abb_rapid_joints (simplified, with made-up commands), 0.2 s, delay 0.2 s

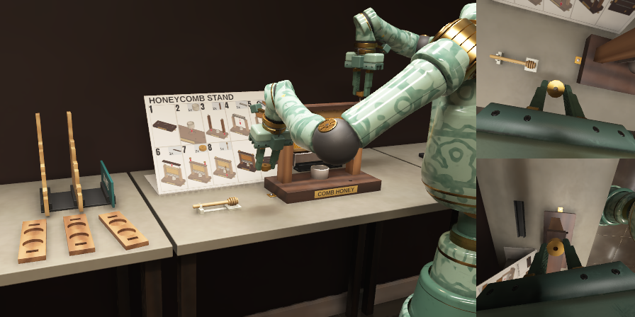R joints 86 37 -70 114 140 -135 -131, 410 -144 303, 0 0 -100, -98 20 0, 30. L joints 42 44 -42 104 84 -99 40, 506 246 133, 29 -17 -94, -51 -86 0, 31. Torso joints 381. Base. Camera -179 1292 509, 57 -77 -28, -80 -60 2
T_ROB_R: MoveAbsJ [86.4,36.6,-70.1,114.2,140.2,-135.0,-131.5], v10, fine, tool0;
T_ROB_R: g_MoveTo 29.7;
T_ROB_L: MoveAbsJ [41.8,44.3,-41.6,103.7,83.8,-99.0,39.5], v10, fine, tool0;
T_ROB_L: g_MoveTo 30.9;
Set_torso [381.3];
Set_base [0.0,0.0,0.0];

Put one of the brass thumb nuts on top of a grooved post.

T_ROB_R: MoveAbsJ [84.7,36.7,-69.9,114.5,138.5,-134.6,-132.0], v40, fine, tool0;
T_ROB_R: g_MoveTo 23.7;
T_ROB_L: g_MoveTo 21.1;
Set_base [0.0,0.1,0.0];
